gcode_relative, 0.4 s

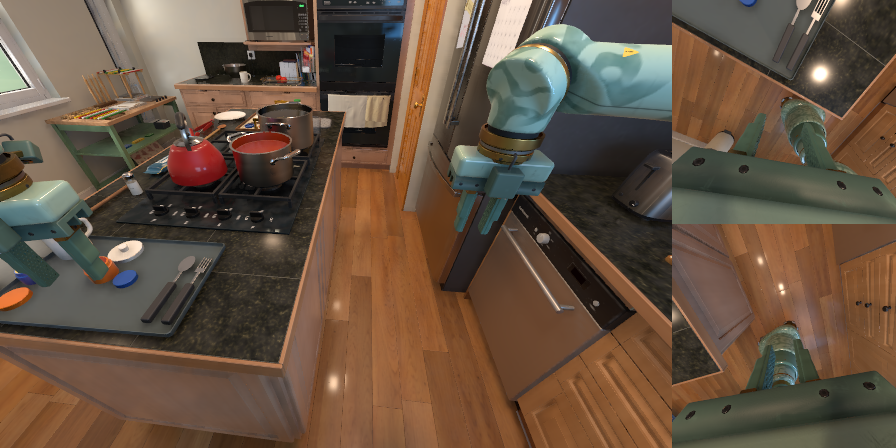R 412 -288 249, -1 -1 -100, -35 -94 1, 27. L 410 293 249, 0 0 -100, 0 -100 0, 50. Base. Head -10 39. Camera 139 -14 505, 77 -14 -63, -17 -98 0

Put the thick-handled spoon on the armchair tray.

T1 G91 G1 X0.0 Y-0.5 Z-0.1
T2 G91 G1 X0.0 Y-0.5 Z0.1
M100 (base) 14.6 41.7 -0.1
